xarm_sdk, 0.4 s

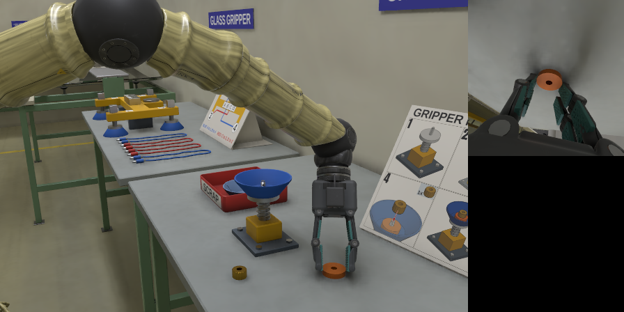R 876 -284 30, -14 -47 -87, 96 -29 1, 42. Camera 585 -1044 458, 14 95 -27, 99 -15 -3
arm.set_servo_cartesian([875.5, -284.3, 30.3, 179.7, 29.5, 72.7])
arm.set_gripper_position(322)

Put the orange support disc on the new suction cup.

arm.set_servo_cartesian([866.9, -267.7, 106.2, 179.6, 29.4, 83.0])
arm.set_gripper_position(279)
